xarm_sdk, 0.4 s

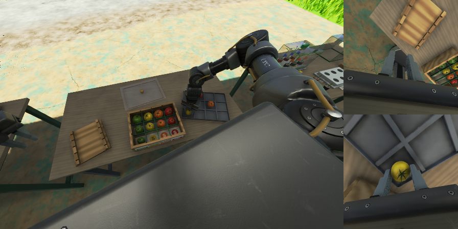R 429 -332 36, 0 0 -100, -83 -55 0, 41. L 460 370 307, 0 0 -100, 40 -92 0, 26. Base. Head -28 59. Camera 110 -31 709, 45 -23 -86, -46 -89 0
right.set_servo_cartesian([429.5, -332.3, 36.0, 179.9, 0.1, -56.5])
right.set_gripper_position(316)
left.set_servo_cartesian([460.4, 370.0, 307.5, -179.9, 0.0, 23.4])
left.set_gripper_position(204)
base.move(0.0, 0.0, 0.0)
head.move(-27.5, 59.5)

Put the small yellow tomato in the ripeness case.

right.set_servo_cartesian([429.5, -332.3, 59.2, 180.0, 0.0, -56.5])
right.set_gripper_position(299)
left.set_servo_cartesian([460.5, 370.1, 307.4, -179.9, 0.0, 23.4])
